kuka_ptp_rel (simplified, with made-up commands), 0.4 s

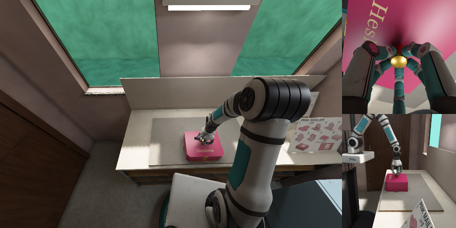R joints -5 27 127 0 26 20, 469 38 145, 0 0 -100, 97 -25 0, 25, tips 0 -21 146, 19 -6 147, 12 17 146, -12 17 146, -20 -6 146. Torso joints 738. Base. Camera 20 202 921, 64 13 -76, 20 -98 0

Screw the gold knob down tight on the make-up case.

PTP_REL {A1 -0.01, A2 0.04, A3 -0.02, A4 -0.17, A5 0.02, A6 45.92}
GRIP(10.5)
SET_middle({middle_x 1.2, middle_y 0.0, middle_z 1.0})
